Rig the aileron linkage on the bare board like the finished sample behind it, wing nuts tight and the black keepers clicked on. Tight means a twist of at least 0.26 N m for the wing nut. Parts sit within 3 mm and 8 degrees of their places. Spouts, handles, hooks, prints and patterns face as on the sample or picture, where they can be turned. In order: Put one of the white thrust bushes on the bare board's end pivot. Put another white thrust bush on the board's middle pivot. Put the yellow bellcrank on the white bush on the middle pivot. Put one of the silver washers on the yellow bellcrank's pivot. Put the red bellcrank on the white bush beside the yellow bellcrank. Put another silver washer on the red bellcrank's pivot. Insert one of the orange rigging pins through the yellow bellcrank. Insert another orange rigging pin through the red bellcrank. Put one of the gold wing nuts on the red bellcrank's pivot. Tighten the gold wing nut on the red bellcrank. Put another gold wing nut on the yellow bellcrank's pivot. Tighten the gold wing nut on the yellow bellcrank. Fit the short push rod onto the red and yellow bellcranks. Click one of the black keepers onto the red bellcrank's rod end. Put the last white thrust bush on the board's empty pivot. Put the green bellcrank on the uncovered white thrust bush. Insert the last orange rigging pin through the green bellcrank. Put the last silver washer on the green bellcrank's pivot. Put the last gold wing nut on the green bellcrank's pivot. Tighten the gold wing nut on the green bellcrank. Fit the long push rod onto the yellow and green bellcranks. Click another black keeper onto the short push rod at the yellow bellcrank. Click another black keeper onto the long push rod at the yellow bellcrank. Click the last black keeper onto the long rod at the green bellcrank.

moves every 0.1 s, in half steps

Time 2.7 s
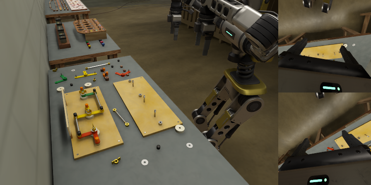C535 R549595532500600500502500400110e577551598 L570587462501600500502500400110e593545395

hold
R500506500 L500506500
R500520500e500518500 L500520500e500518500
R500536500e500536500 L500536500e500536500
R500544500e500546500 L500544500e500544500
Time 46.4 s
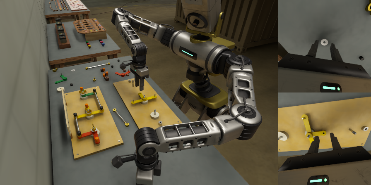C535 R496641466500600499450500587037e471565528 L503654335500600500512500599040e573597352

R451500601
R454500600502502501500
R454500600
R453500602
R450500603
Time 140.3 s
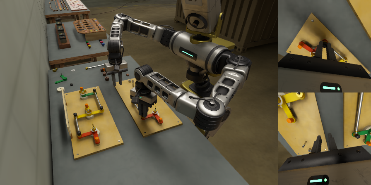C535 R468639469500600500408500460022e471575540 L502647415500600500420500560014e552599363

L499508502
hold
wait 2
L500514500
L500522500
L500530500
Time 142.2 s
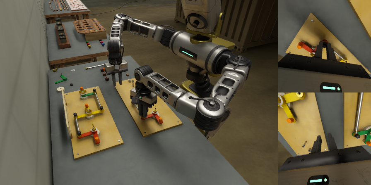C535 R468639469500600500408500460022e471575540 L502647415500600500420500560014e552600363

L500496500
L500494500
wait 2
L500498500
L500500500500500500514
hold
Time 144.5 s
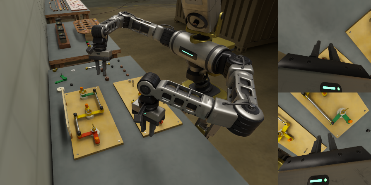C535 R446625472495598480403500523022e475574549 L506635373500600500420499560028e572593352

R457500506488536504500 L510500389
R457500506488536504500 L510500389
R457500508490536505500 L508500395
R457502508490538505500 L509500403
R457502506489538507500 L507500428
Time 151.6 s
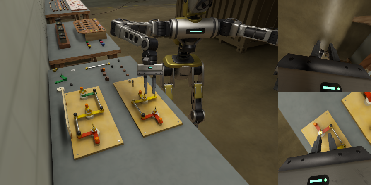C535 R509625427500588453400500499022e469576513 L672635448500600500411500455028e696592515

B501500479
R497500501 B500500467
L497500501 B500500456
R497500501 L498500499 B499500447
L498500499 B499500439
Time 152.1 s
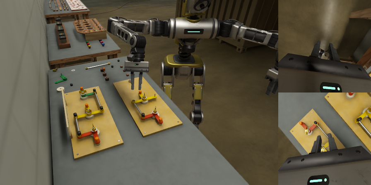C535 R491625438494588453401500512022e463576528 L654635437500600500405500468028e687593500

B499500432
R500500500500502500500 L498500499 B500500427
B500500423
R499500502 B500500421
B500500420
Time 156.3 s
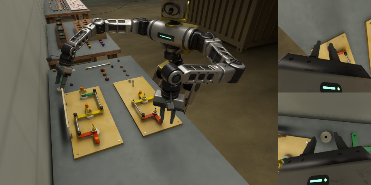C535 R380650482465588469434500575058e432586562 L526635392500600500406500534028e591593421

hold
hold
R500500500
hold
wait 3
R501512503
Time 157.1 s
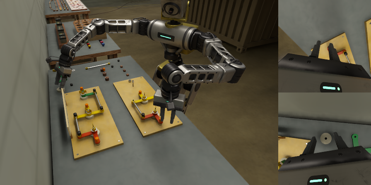C535 R379650482464588469434500575058e432587561 L526635392500600500406500534028e591593421

R502524505
R502530505
R501526503
R500516500
hold
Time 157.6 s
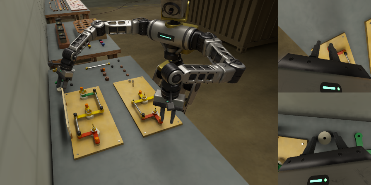C535 R380656482464588469434500575058e432589561 L526635392500600500406500534028e591593421

hold
R500500500500500500472
hold
hold
hold
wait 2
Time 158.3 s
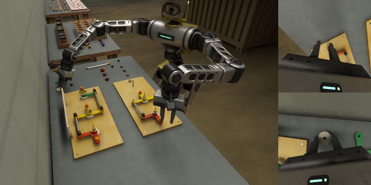C535 R380656482464588469434500575040e432589561 L526635392500600500406500534028e591593421

R500486500
R502470501
R508444501e500468511
R516426502
R542428502500502500500
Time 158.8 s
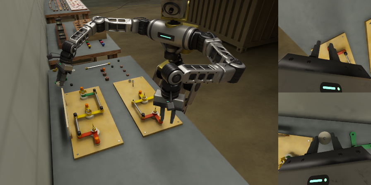C535 R382643483464588469434500575040e432584564 L526635392500600500406500534028e591592421

R569446503501504498500
R590470504501504498500
R604488505500504500500
R611500505500504500500
R612500506501504498500e504482508
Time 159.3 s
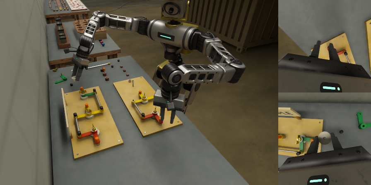C535 R408638484463588470437500578040e432578571 L526635392500600500406500534028e591592421

R613502504501504498500
R613500504500504500500
R611502504500504500500
R611500505501504498500
R612500506501504498500e506484460
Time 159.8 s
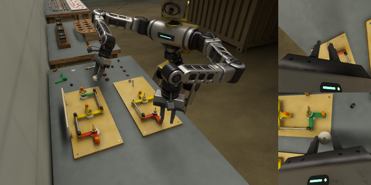C535 R438638485462588472440500580040e433574567 L526635392500600500406500534028e591592421

R612500506501504498500e510480448
R611502504500504500500e515480435
R611502504500504500500e520482426
R611500505501504498500e526484420
R611500505501506498500
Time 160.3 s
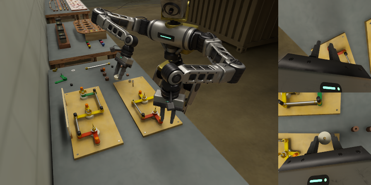C535 R468638486461588473443500582040e437569550 L526635392500600500406500534028e591593421

R602502505
R592504505500504500500
R564512504
R540520501
R517516500
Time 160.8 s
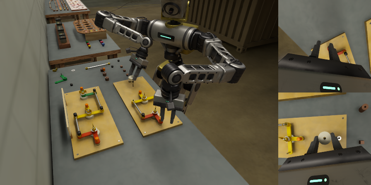C535 R487641487461588474445500584040e446569531 L526635392500600500406500534028e591593421

hold
hold
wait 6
R498500499
hold
hold
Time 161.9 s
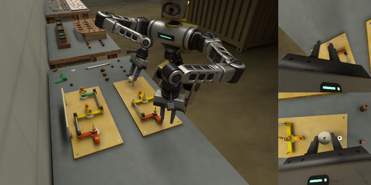C535 R486641487461588474445500584040e446569531 L526635392500600500406500534028e591593421

hold
R502502501
R504504501
R502506501
R500508500
R500512500
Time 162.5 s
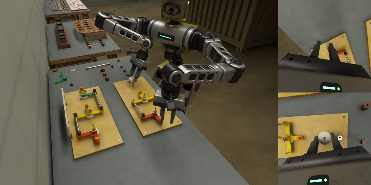C535 R487642487461588474445500584040e446570530 L526635392500600500406500534028e591593421

R500516500
R502524501
R501532503
R501534503
hold
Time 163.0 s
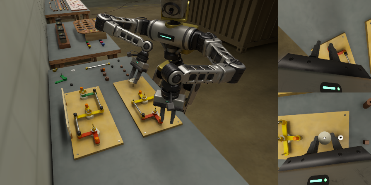C535 R487646487461588474445500584040e447572529 L526635392500600500406500534028e591593421

hold
hold
hold
hold
R500510500e504500495
R500522500e503506492
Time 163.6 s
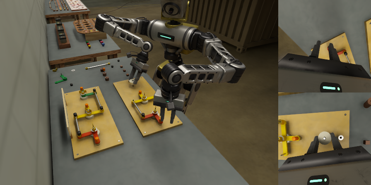C535 R487647487461588474445500584039e447573528 L526635392500600500406500534028e591592421

R500530500
R500532500
R498522499
R498508499500500500516
hold
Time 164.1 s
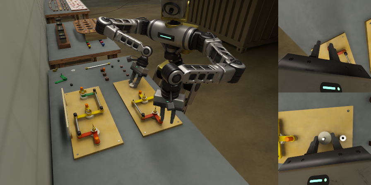C535 R487653487461588474445500584054e447576527 L526635392500600500406500534028e591592421

hold
hold
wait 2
R500488500
R502472501
R500450500
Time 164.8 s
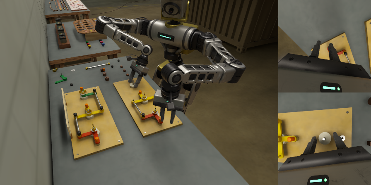C535 R487650487461588474445500584055e447575528 L526635392500600500406500534028e591592421

R500440500
R500452500
R496472501
R477490505503494499500
R456498510504488495485e465494562
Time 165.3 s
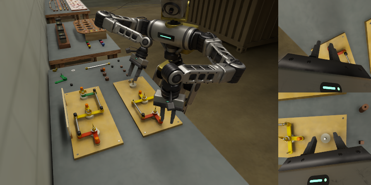C535 R486640487461588474445500583055e445569533 L526635392500600500406500534028e591592421

R428500517505482491500
R407500522508478490500
R396502524508474490500
R391500525510472491500
R391500525510472491500
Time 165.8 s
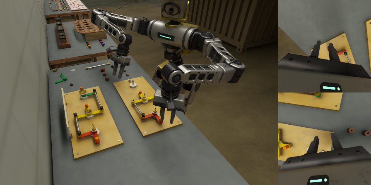C535 R461640493475593474428500570040e433573565 L526635392500600500406500534028e591593421

R391500525512472491500e496518594
R391500525511470493500e502516571
R390498522511470493500e503514550
R391502525513472494500e502512535
R391500525512472496500
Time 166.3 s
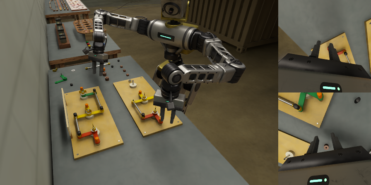C535 R432640500489597479413501549040e433578583 L526635392500600500406500534028e591593421

R391500525512470496500
R391500525514470496500
R391500525514472496500
R392500523514472496500
R390510522513470498500
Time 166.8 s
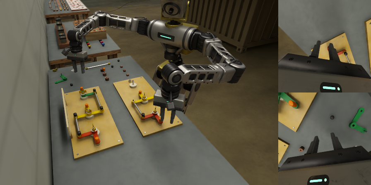C535 R403640507498599489403501525040e432580579 L526635392500600500406500534028e591593421

R392524523513472500500
R400540524513474500500
R412548520513478500500
R436538513508484501500
R461520507506490502500
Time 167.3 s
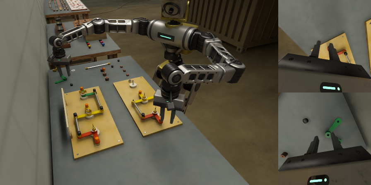C535 R379649512501600499400501504040e432587561 L526635392500600500406500534028e591593421

R482504504
R494500500501498503500
hold
hold
hold
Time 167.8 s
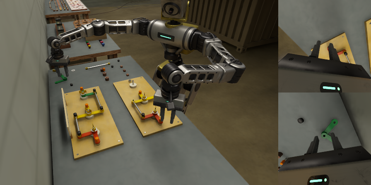C535 R377650513500600500400500502040e432588558 L526635392500600500406500534028e591593421

hold
hold
R503512503
R504524506
R502530505
R501526503
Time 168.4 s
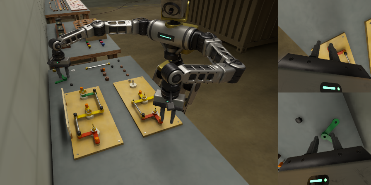C535 R377654514500600500400500502040e432589559 L526635392500600500406500534028e591593421

R500516500
R500506500
hold
R500500500500500500471
hold
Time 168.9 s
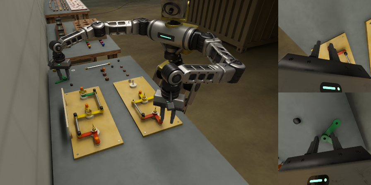C535 R377656513500600500400500502026e432590559 L526635392500600500406500534028e591593421

hold
hold
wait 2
R500486500
R500470500
R504444499500502500500
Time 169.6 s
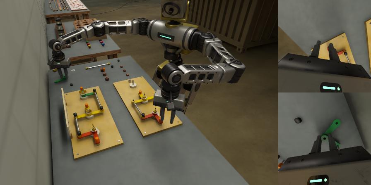C535 R377653514500600500400500502023e432589559 L526635392500600500406500534028e591593421

R514426496500506500500
R532428492500514500500e501452528
R550446490500524500500
R567472486500532500500
R576490483501536498500
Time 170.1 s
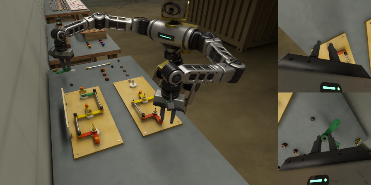C535 R387638511499600500402499518023e432579568 L526635392500600500406500534028e591592421

R579498481501538498500
R579500481500540500500
R581500482498540499500
R581500482499538497500
R581500482501538498500
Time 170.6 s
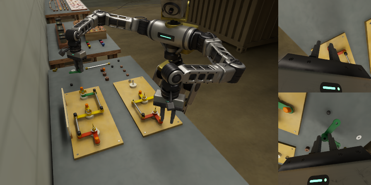C535 R409638506500600500414500551023e433577574 L526635392500600500406500534028e591592421

R581500480500540500500
R581500480500540500500e503484497
R579500481501538498500
R579500481501538498500
R581500482500540500500
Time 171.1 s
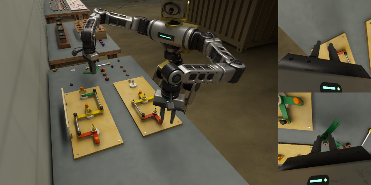C535 R428638502500600500435500576023e433573572 L526635392500600500406500534028e591592421

R581498482500540500500
R581498482500538500500
R579500481500538500500
R579500481498540499500e508480465
R581500480499540497500e510478459
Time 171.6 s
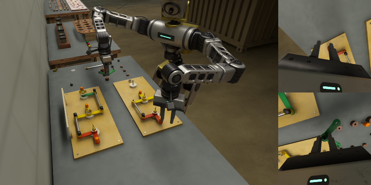C535 R452638496499600500469500595023e434569565 L526635392500600500406500534028e591592421

R581500482501540498500
R581500482500538500500
R579500481500538500500
R579500481500540500500
R579500481501540498500
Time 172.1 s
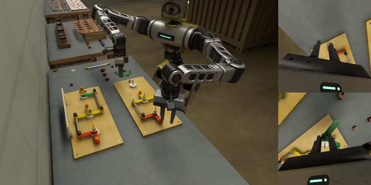C535 R471638492500600500500500600023e439564551 L526635392500600500406500534028e591592421

R574500484499536497500
R562504486500530500500
R544512490500520500500e522488463
R525518494500512500500
R510514497
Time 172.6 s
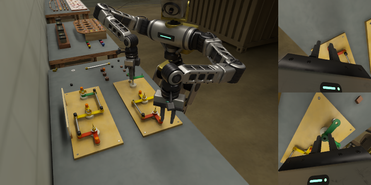C535 R487640488500600500527500596023e444561540 L526635392500600500406500534028e591592421

hold
hold
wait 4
R500502500
R499504502500502500500
R499506502
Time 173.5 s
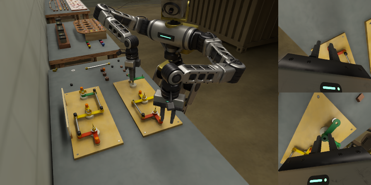C535 R488641488500600500528500596023e444562540 L526635392500600500406500534028e591592421

R500508500
R502512501
R502516501
R500520500
R498520499
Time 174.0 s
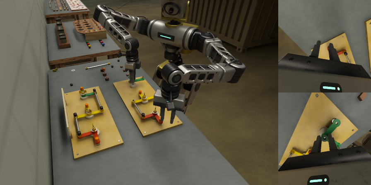C535 R488645488500600500529500596023e444564539 L526635392500600500406500534028e591592421

R500512500
hold
hold
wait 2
R500510500
R500520500
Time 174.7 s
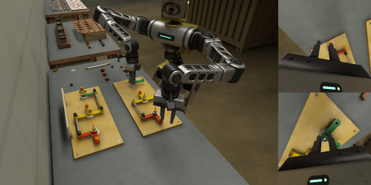C535 R488647488500600500529500596023e444565538 L526635392500600500406500534028e591592421

R500518500
R500508500500500500514
R500502500
hold
hold
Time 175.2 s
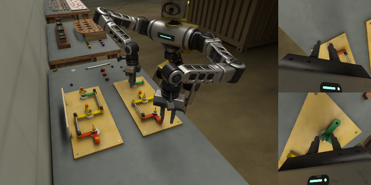C535 R488650488500600500529500596037e444566537 L526635392500600500406500534028e591592421

hold
hold
R500486500
R500472500
R500462500
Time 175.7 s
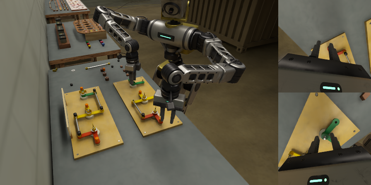C535 R488646488500600500529500596037e444565538 L526635392500600500406500534028e591592421

R497462501
R494474506
R485490514500498500492
R465498532500496500500
R446500551500494500500
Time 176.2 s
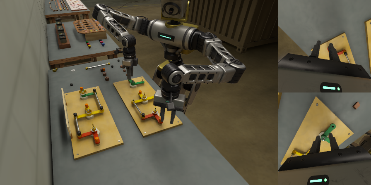C535 R482641493500600500527500596029e442563545 L526635392500600500406500534028e591592421

R430500566500494500500
R423500572500494500500
R420500576500492500500e479518618
R419500577502492501500e489522619
R419500577502492501500e498530618
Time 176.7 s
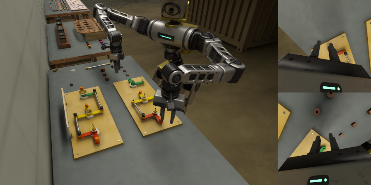C535 R462641513500600500520500598029e435567574 L526635392500600500406500534028e591593421

R417502577502492501500e506538615
R417502577500492500500
R420504576500492500500e521560603
R427514567501494503500
R437524558501496503500
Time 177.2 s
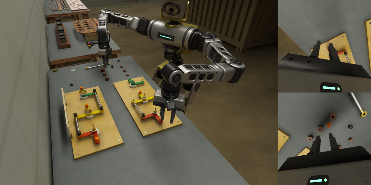C535 R442643532500600499513501599029e439581603 L526635392500600500406500534028e591593421

R457522538502496501500
R476510521
R491502507
R497500501
hold
hold
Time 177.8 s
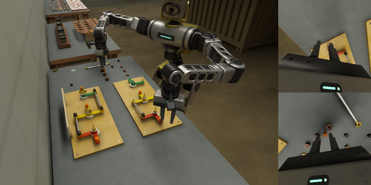C535 R437646536500600500512500599029e442585608 L526635392500600500406500534028e591593421

hold
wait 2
R502512501
R503524503
R501530503
R500528500
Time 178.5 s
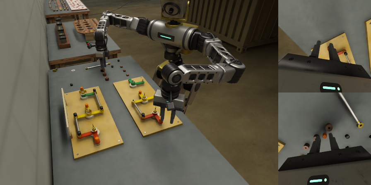C535 R437649537500600500512500599029e442586608 L526635392500600500406500534028e591593421

R500516500
R500506500
R500500500
hold
R500500500500500500478
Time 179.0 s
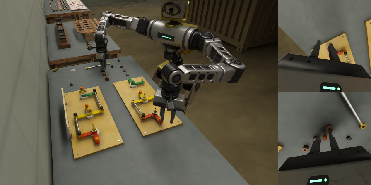C535 R437652536500600500512500599028e441586608 L526635392500600500406500534028e591593421

hold
hold
R500500500
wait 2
R500486500
R500470500
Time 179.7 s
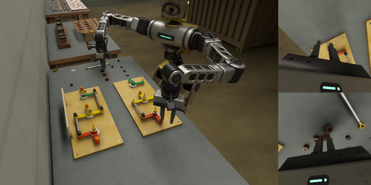C535 R437650536500600500512500599013e441586608 L526635392500600500406500534028e591593421

R503446497
R509430493
R527436478
R548456462
R568478446
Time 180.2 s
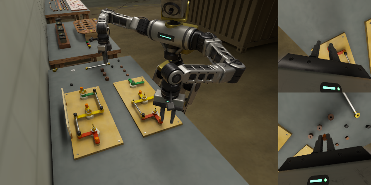C535 R445636530500600500512500599013e440581604 L526635392500600500406500534028e591593421

R582492436
R588500432
R588502432
R589500430
R587500429e501460384
